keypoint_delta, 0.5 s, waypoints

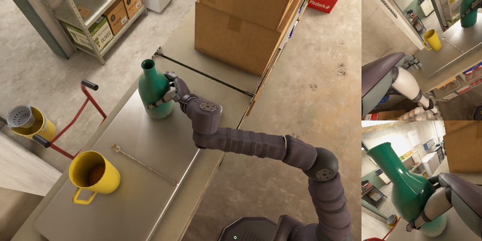R -119 709 441, -84 50 20, 23 0 97, 106, tips 15 -18 139, 22 101 141, 4 104 140, -12 99 136, -27 97 121. L -20 536 -164, 0 100 0, 86 0 -51, 114, tips 15 24 137, 21 -109 141, 4 -109 140, -13 -110 136, -28 -111 118. Camera 2123, -4 91 42, 100 4 0

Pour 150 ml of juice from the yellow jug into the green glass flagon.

R521476481503501512495501484t501543505i498472499m500482499r501493501l500500500 L500500500
